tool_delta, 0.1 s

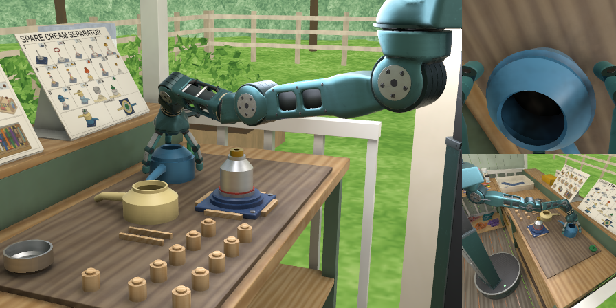R -161 430 1554, -5 98 19, 21 19 -96, 146, tips 0 -82 153, 70 40 153, -71 41 152. Base. Camera 491, 0 26 97, 100 0 0

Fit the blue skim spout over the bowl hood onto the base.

R499500500500500500501t500500500i500500500m500500500
